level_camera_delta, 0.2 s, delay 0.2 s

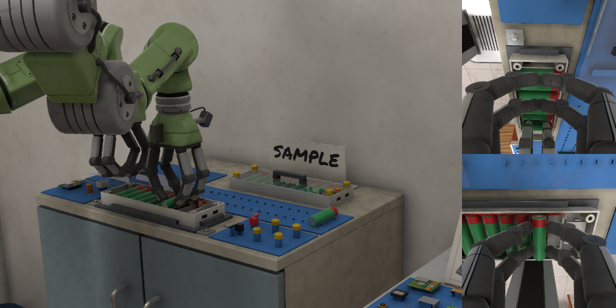R -108 390 1267, -1 100 0, 77 0 -63, 15, tips 18 -15 146, 18 16 147, -18 15 147, -18 -15 146. L -209 379 1353, 13 99 -11, 64 0 76, 0, tips 18 7 130, 18 -6 130, -18 -7 130, -18 7 130. Base. Camera 427, -1 24 97, 100 4 0

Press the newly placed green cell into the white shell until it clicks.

R533476492500500500503t500497500i500501500m500502500r500498500 L510501492t500499499i500502500m500502499r500497498 B500500500
